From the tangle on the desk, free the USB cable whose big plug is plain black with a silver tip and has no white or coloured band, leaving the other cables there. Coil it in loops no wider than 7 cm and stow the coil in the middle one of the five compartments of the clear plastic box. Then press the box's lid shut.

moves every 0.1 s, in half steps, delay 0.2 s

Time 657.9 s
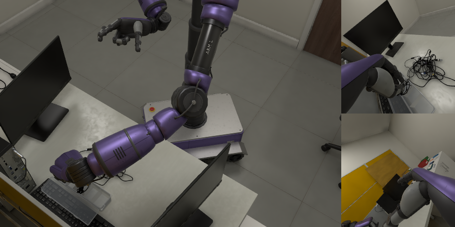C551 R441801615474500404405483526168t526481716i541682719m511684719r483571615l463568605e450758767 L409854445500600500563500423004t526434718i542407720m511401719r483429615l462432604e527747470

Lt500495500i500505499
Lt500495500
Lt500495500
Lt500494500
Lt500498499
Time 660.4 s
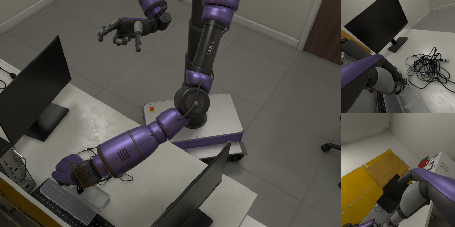C551 R441801615473500404405483526168t526481716i541682719m511684719r483571615l463568605e450758767 L408861446501600501573500431000t526425717i541412720m510404718r482425598l461427589e529751473

L503502501498498501500
L501504502498490501500
L499506503501484502500
L499506503501486502500
L501506502501488502500
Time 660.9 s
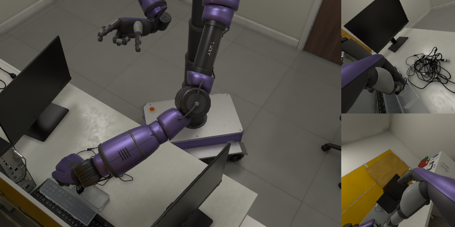C551 R441801615474500404405483526168t526481716i541682719m511684719r483571615l463568605e450758767 L408862447500600500577500436000t525425717i541412720m510404718r482425598l461427589e532752473

L501508502498492501500
L502508499498494501500
L503508501
L503508501501496502500
Lt504475490
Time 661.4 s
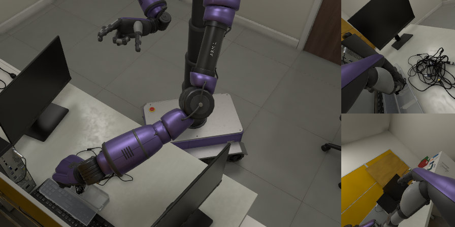C551 R441801615473500404405483526168t526481716i541682719m511684719r483571615l463568605e450758767 L407864446500600500581500442000t525425717i541412720m510404718r482425598l461427589e534754474

Lt504476491
Lt503481493i497512496m500507497l501500501
Lt503485495i498509497m500505498r500500501l501501502
Lt502490497i498507498m500503499r500501503l501501503
Lt502494498i499505498m500501500r500502505l501502504
